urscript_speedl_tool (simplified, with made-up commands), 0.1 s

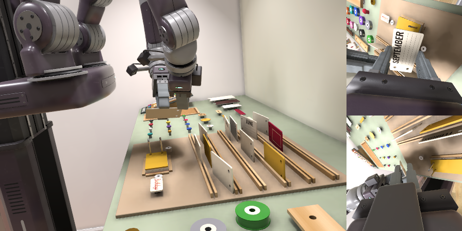R 9 133 690, -3 77 64, -20 63 -75, 14. L -49 161 746, 0 75 -66, -18 65 74, 55. Base. Camera 292, -3 23 97, 99 12 0

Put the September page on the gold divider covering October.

right: speedl(in_tool([0.045, 0.041, -0.022, -0.22, 0.09, 0.63]), a=5)
right: rq_move(216)
left: speedl(in_tool([0.020, -0.021, 0.033, -0.35, 0.06, -0.69]), a=5)
left: rq_move(116)
set_base([0.000, 0.000, 0.00])
